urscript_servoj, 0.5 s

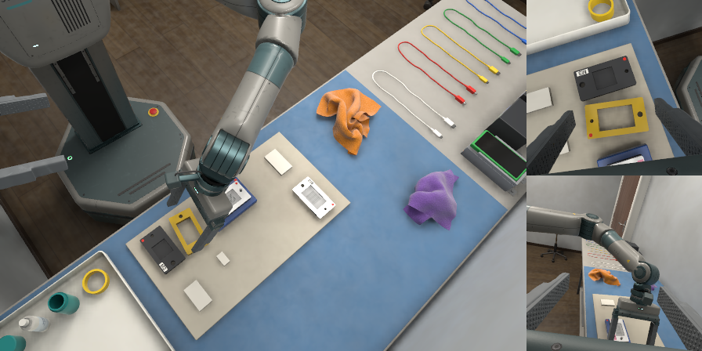R joints 50 30 1 126 -79 84 -12, 508 -126 380, 21 96 -21, 97 -19 12, 128. L joints 93 23 -100 85 -69 61 -40, 657 -16 72, -5 -43 -90, -99 11 0, 115. Torso joints 620. Camera 937 -75 894, -30 31 -90, 61 79 7
servoj([0.8641, 0.5199, 0.0142, 2.1973, -1.3709, 1.4700, -0.2030]) # right
rq_move(0) # right
servoj([1.6314, 0.3931, -1.7401, 1.4754, -1.2128, 1.0699, -0.7000]) # left
rq_move(26) # left
set_torso([0.620])

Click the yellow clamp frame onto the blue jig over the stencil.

servoj([0.8615, 0.5196, 0.0148, 2.1979, -1.3712, 1.4698, -0.2047]) # right
servoj([1.5814, 0.3861, -1.7704, 1.4629, -1.2448, 1.0178, -0.7149]) # left
set_torso([0.621])
